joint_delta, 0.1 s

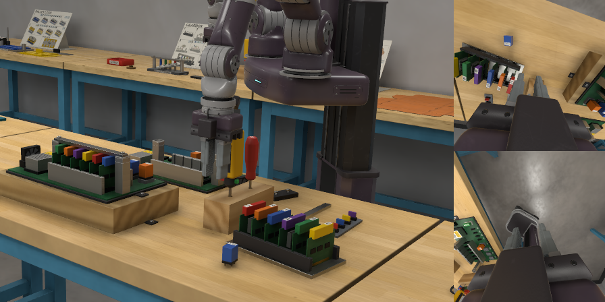R joints 72 -3 42 106 0 35 -24, 156 -476 1129, 0 0 -100, -75 -66 0, 40. L joints 48 42 17 90 1 31 -4, 349 510 1030, 1 0 -100, 71 -70 1, 24. Torso joints 872. Base. Camera 624 1849 1415, -21 -95 -24, -98 21 4

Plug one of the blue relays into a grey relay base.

R499499500501499499502500 L555585475403488535461500 B500500500
